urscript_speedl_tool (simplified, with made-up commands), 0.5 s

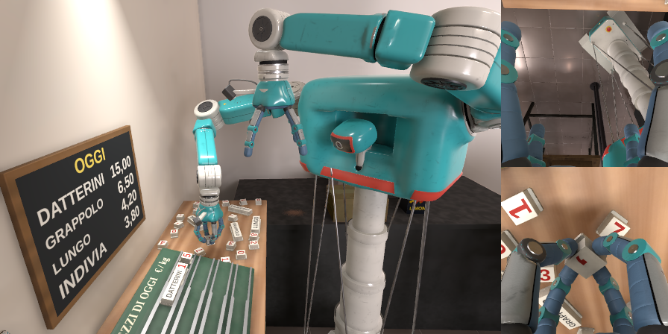R -152 505 824, -8 100 1, -49 -5 87, 23, tips 0 -18 123, 19 0 123, 0 19 124, -17 0 123. L 44 142 583, 0 100 0, -68 0 73, 126, tips 0 73 123, 73 0 123, 0 -73 123, -73 0 123. Base. Camera 573, -1 31 95, 100 4 0

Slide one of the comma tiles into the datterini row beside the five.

right: speedl(in_tool([0.085, -0.018, -0.039, -0.36, 0.25, -1.48]), a=5)
right: rq_move(238)
right: set_thumb([0.000, 0.000, 0.000])
right: set_index([0.000, 0.000, 0.000])
right: set_middle([0.000, 0.000, 0.000])
right: set_ring([0.000, 0.000, 0.000])
left: speedl(in_tool([0.000, 0.000, 0.000, 0.00, 0.00, 0.00]), a=5)
left: rq_move(0)
left: set_thumb([0.000, 0.000, 0.000])
left: set_index([0.000, 0.000, 0.000])
left: set_middle([0.000, 0.000, 0.000])
left: set_ring([0.000, 0.000, 0.000])
set_base([0.000, 0.000, 0.000])
